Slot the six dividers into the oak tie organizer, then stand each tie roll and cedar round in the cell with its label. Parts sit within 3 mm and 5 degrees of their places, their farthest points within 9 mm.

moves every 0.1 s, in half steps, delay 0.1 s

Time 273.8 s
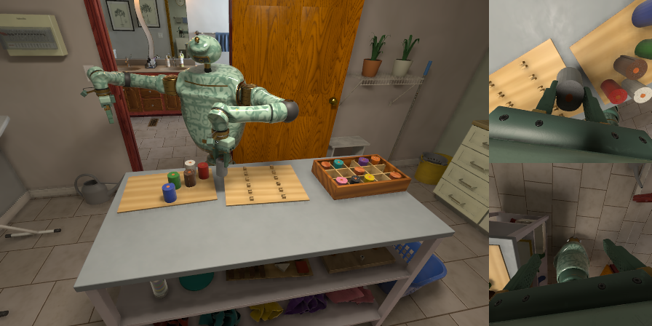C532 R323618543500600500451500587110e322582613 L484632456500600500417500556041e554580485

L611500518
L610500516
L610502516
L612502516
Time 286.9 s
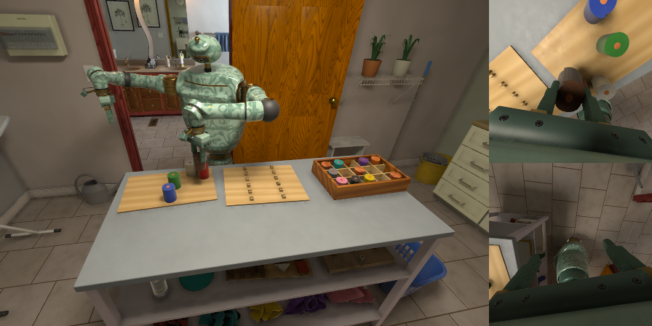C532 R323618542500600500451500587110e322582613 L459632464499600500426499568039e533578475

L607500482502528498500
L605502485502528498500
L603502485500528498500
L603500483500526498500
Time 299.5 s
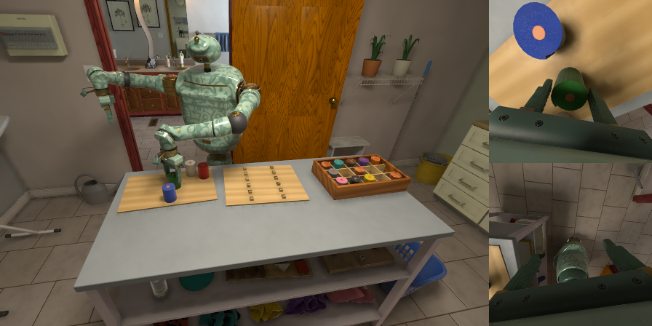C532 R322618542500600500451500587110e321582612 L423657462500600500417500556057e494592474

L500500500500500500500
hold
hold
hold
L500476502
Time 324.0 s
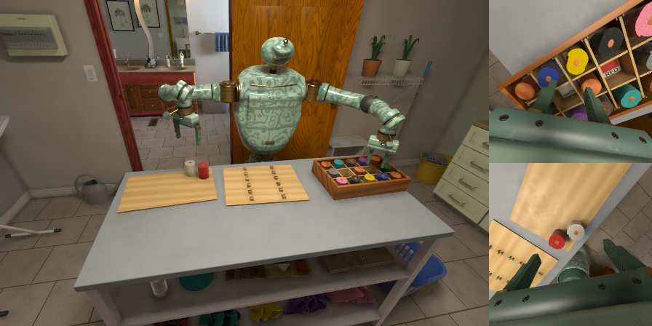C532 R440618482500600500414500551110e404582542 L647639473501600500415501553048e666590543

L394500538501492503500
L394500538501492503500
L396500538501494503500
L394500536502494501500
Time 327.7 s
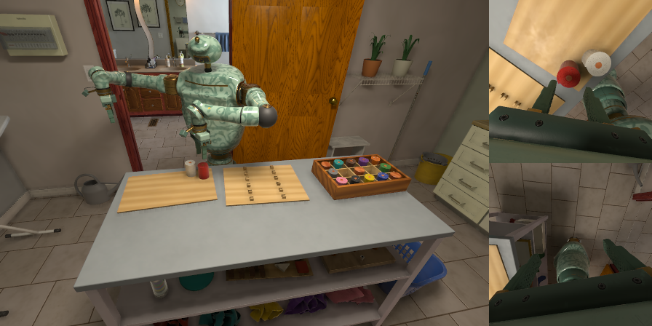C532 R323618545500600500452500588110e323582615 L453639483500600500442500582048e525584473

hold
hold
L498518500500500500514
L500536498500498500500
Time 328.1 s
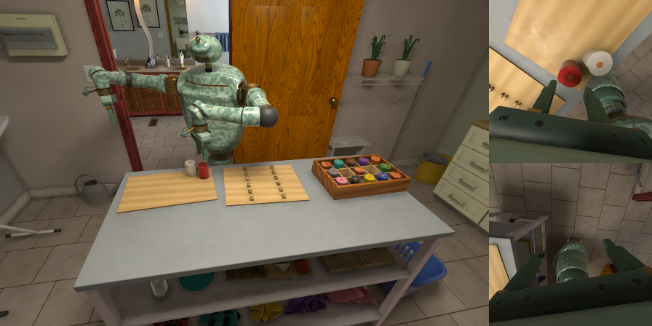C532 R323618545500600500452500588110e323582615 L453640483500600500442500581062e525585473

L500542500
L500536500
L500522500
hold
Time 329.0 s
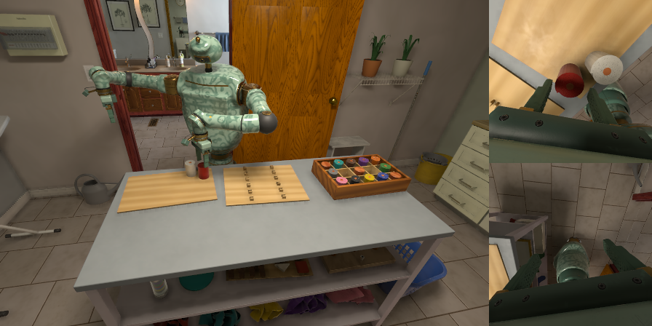C532 R324618545500600500452500588110e323582615 L453650483500600500441500581062e525591473

L502530500
L500530502
L500526502
L500514502
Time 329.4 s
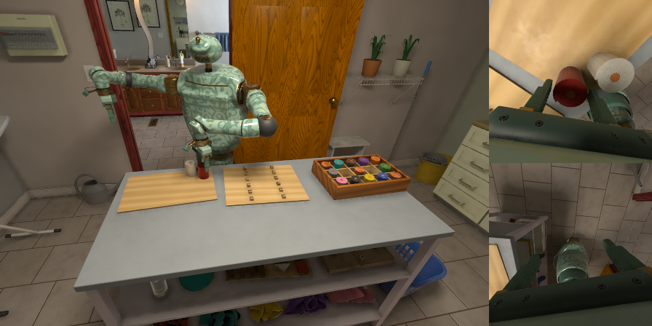C532 R324618545500600500452500588110e323582615 L453657483500600500441500581062e525596474

hold
hold
L500500500500500500479
hold
hold
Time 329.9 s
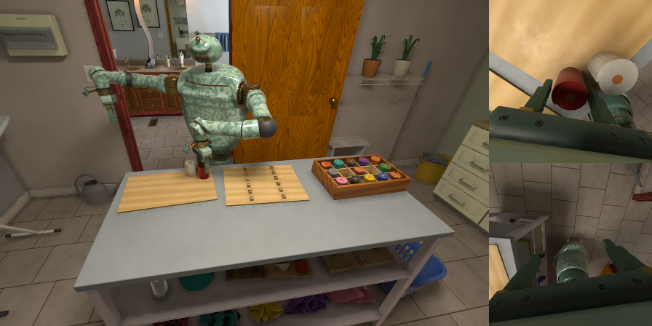C532 R324618545500600500452500588110e323582615 L453657483500600500441500581042e525596474

L500498502500500500497
hold
hold
hold
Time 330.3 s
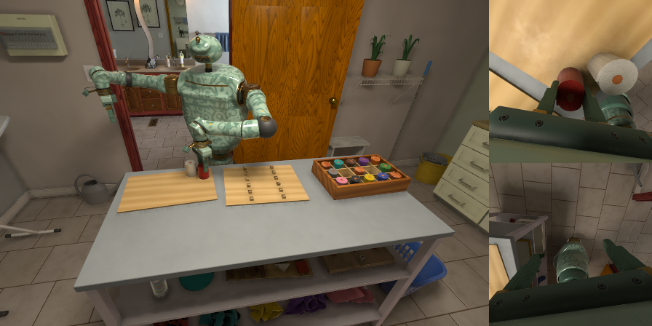C532 R324618545500600500452500588110e323582615 L453657483500600500441500581039e525596474

L500480500
L500456500
L500434500
L503420497
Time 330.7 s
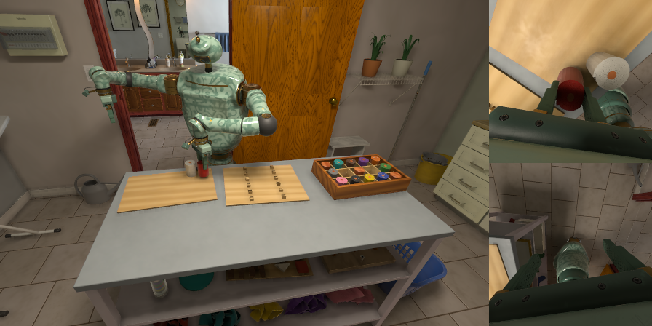C532 R324618545500600500452500588110e323582615 L453649483500600500441500581039e525590473

L513414485500502500500e515450501
L524418470500504500500
L540444450502508500500
L554470432500510500500
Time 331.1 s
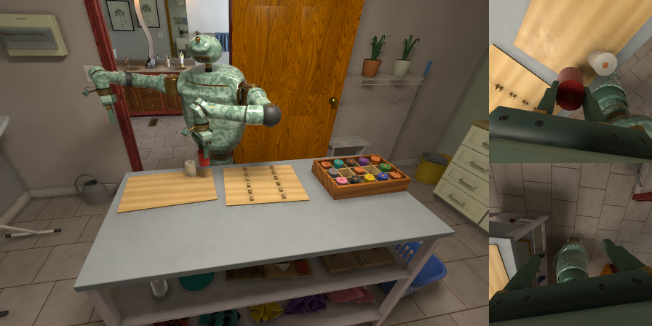C532 R324618545500600500452500588110e323582615 L458633476500600500444500583039e531581474

L560490422500512500500
L560498422500512498500
L559500425500512498500
L555498428500512500500
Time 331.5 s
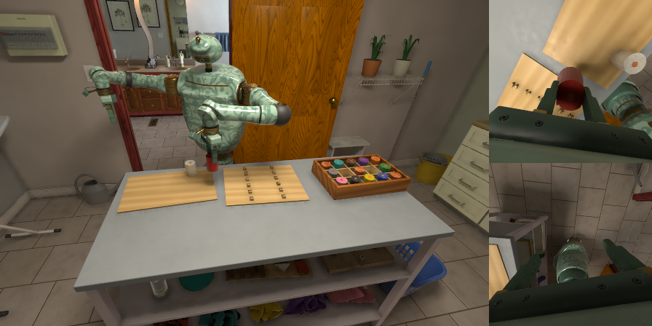C532 R324618545500600500452500588110e323582615 L471632460500600501452499588039e540583477

L551500435498508500500
L543500447498506499500
L533498457
L525498467500502500500
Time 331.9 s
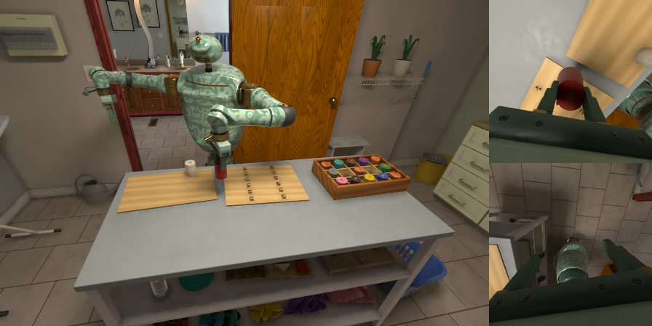C532 R324618545500600500452500588110e323582615 L480632448501600501456500590039e544584479

L514500482
hold
hold
hold
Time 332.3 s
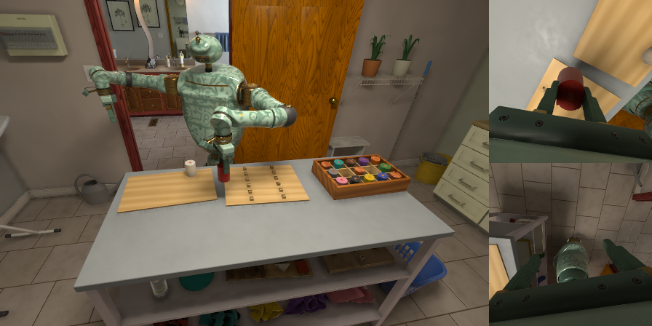C532 R324618545500600500452500588110e323582615 L482632445500600501456499590039e545585479

hold
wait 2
L499498502
hold
hold
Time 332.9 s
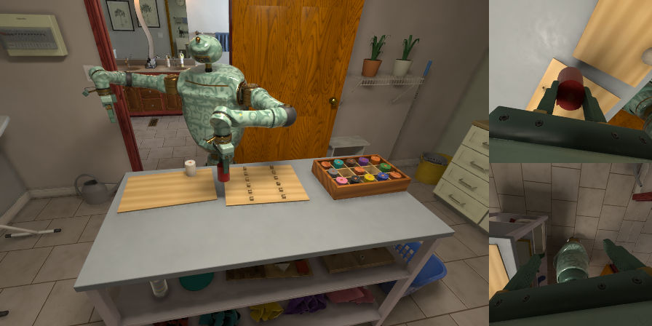C532 R324618545500600500452500588110e323582615 L482632446500600501456500590039e545585479

hold
B500502502
B499508509
B497517518
B496526527
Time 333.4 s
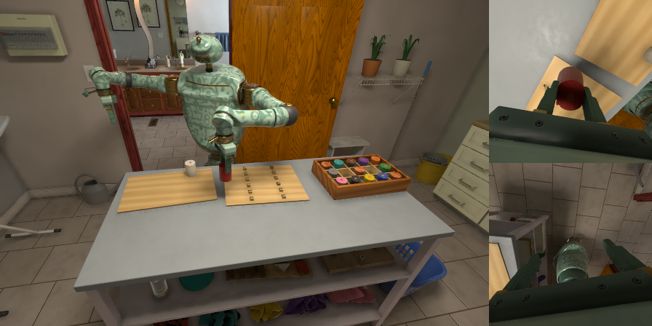C532 R327618540501600500450500587110e326582611 L488632446501600501454500589039e551585481

B494535535
B493542543
B492547549
B491551554
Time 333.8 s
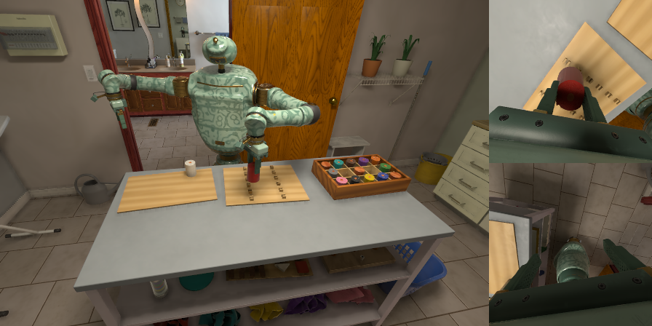C532 R352618521500600500440500580110e341582591 L523632446500600501444500583039e581585489

B489556558
B489557559
B489557559
B490555558
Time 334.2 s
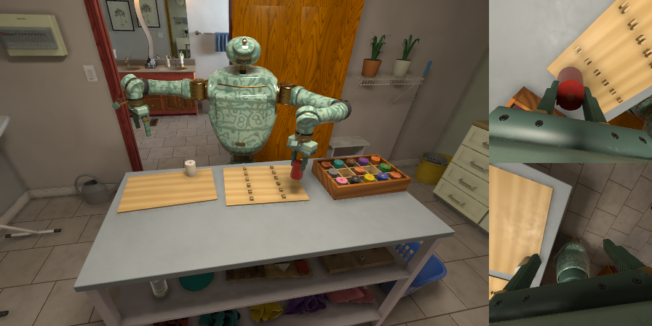C532 R390618500500600500427500568110e367582566 L571632456500600501430499572039e621585508

B490553555
B492548549
B493542543
B494534537
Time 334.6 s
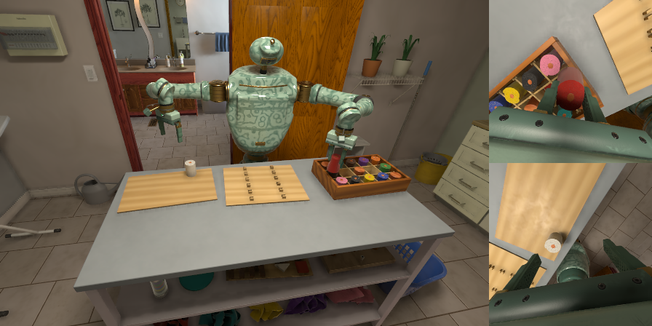C532 R426618486500600500417500556110e393582549 L612632470499600501420499560039e652585529

B495527529
B497519520
B499510510
hold
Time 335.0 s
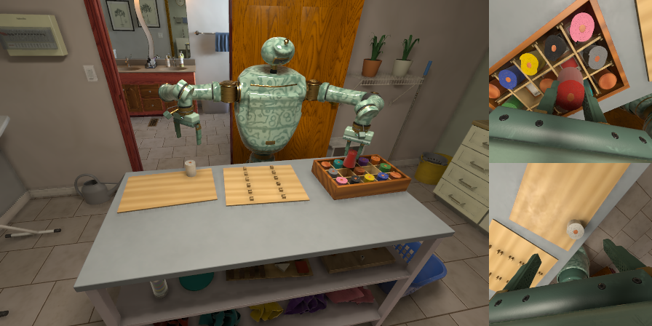C532 R442618483500600500414500551110e405582542 L628632478499600501417499555039e665585540

hold
hold
hold
hold
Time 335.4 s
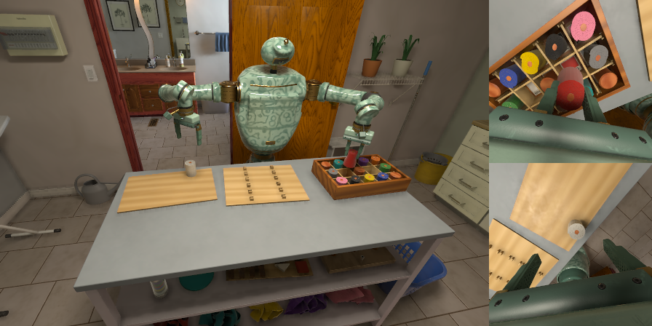C532 R441618482500600500414500551110e404582542 L627632478500600501417499555039e664585539

hold
hold
hold
L499502502
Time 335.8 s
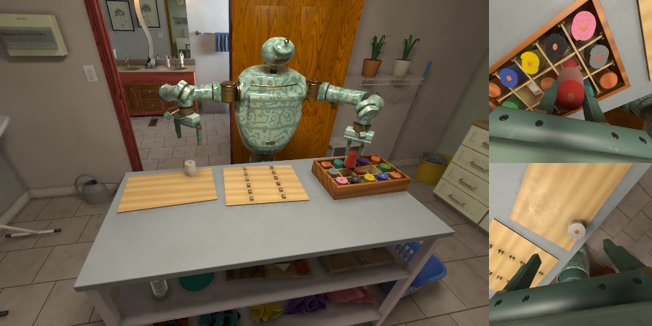C532 R441618482500600500414500551110e404582542 L627632478500600501417499555039e664585539

L497514501
L496528501
L496544501
L497556501
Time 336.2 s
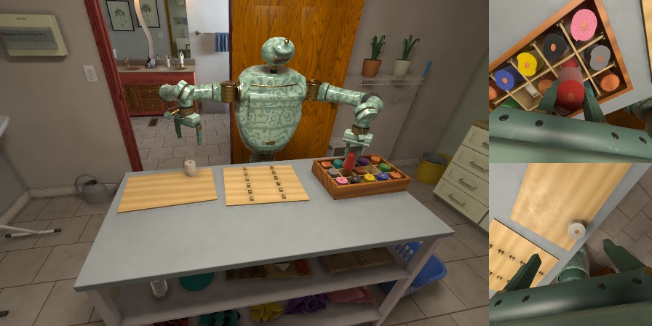C532 R441618482500600500414500551110e404582542 L626638478500600501417499555039e664588539

L500560500
L500560500
L499554502
L499546502498502499500
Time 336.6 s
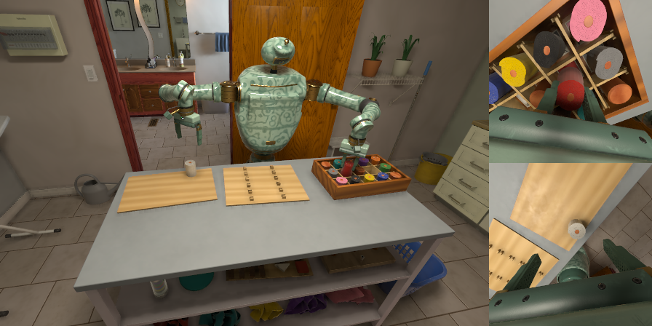C532 R441618482500600500414500551110e404582542 L626651478500600501417499555039e664594540

L500536500
L500526500
L499512502
L499502502
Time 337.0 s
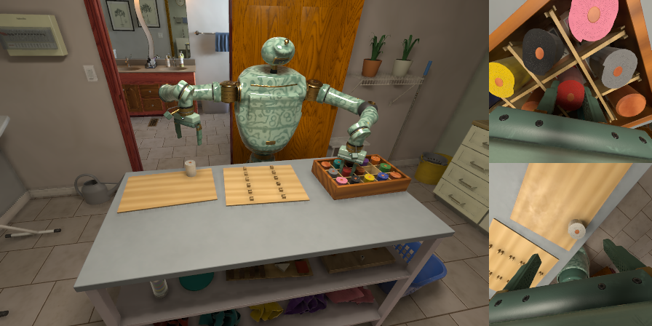C532 R441618482500600500414500551110e404582542 L626657478500600500417500556039e663597540

hold
hold
L500500500500500500509
hold
hold
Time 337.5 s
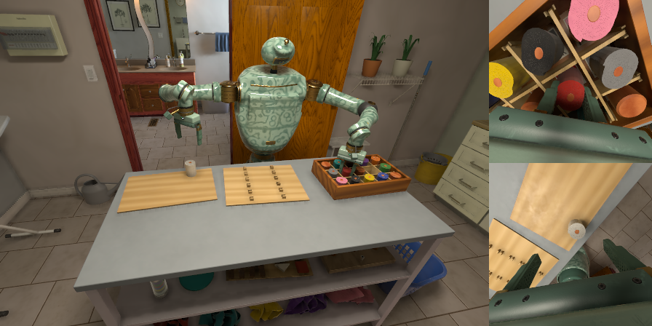C532 R441618482500600500414500551110e404582542 L626657478500600500417500556048e663597540

hold
L499486502
L500464500
L495440503500496500500
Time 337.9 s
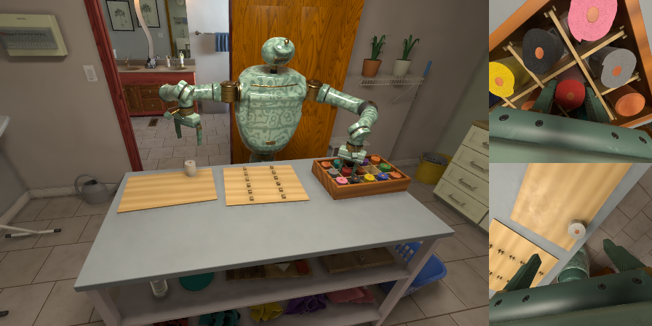C532 R441618482500600500414500551110e404582542 L626654478500600500417500556048e664596540

L481424507500492500500
L457430511500486500500
L427452517502480501500
L407476521502476501500
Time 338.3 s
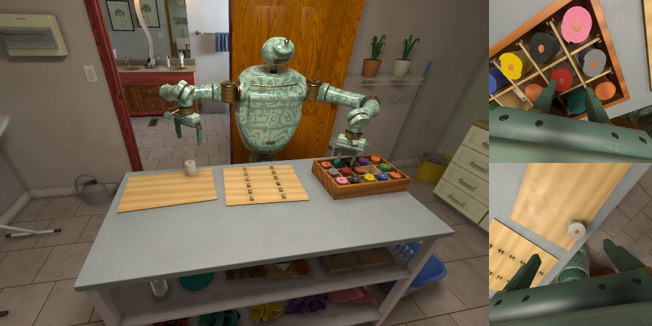C532 R441618482500600500414500551110e404582542 L617640480500600500412500547048e662588537

L398490524500472500500
L395496525500470500500
L395498525500470500500
L395500525501472503500
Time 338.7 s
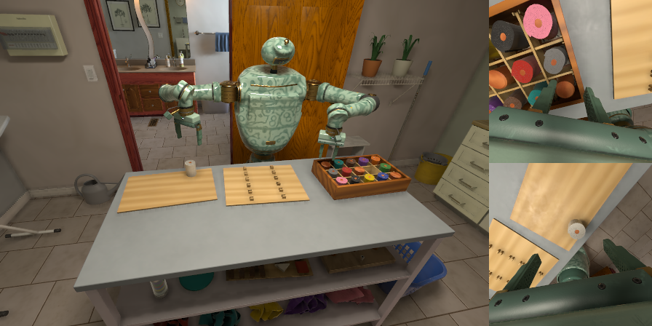C532 R441618482500600500414500551110e404582542 L595639485501600500404501528048e654584527

L400500525501474503500
L407498523499476502500
L416498519500480500500
L432498516500486500500e450496467
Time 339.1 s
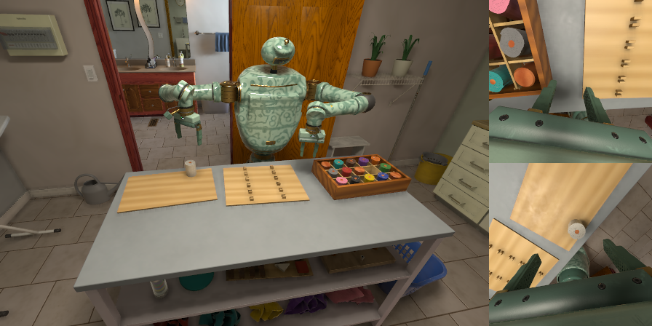C532 R441618482500600500414500551110e405582542 L575639490501600500401500511048e642580517

L447500515499492502500
L465500510
hold
hold
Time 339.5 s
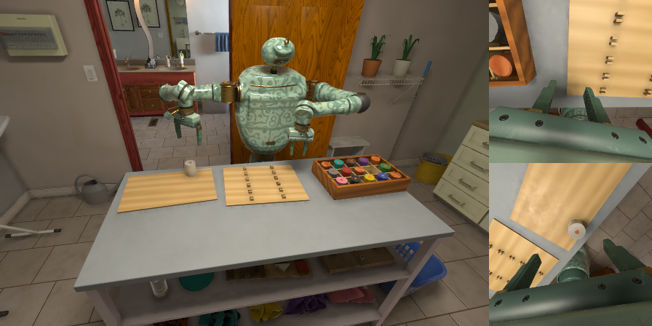C532 R441618482500600500414500551110e405582542 L567639492500600500400500507048e636580514

hold
L500500500
hold
hold
B501495495
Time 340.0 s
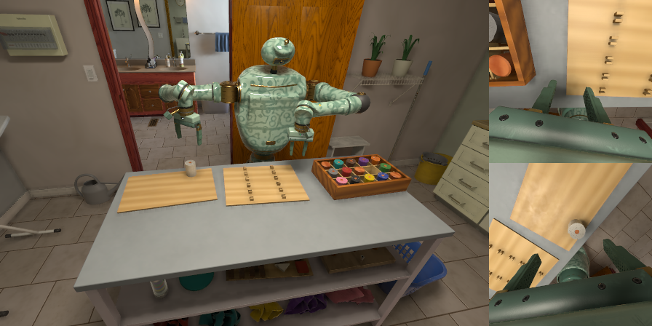C532 R441618482500600500414500551110e404582542 L567639491500600500400500507048e636580514

B502487487
B502478478
B503469469
B504460461
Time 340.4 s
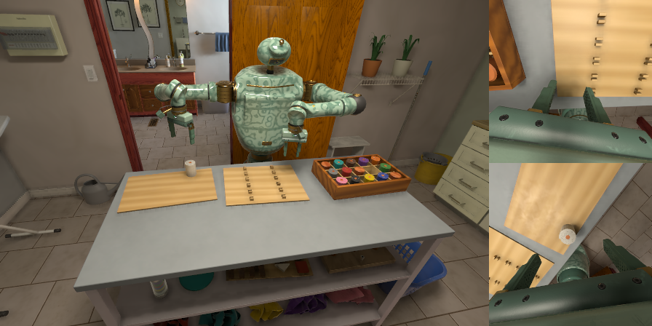C532 R426618486500600500417500556110e393582548 L553639488499600500401499513048e623580506

B504454455
B504449450
B505445446
B505443443
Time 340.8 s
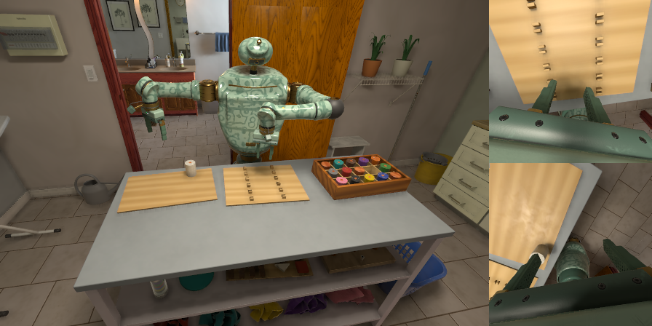C532 R390618499500600500426500568110e367582565 L516639481500600500404500528048e588580489

B504442442
B504442443
B505444445
B505449449
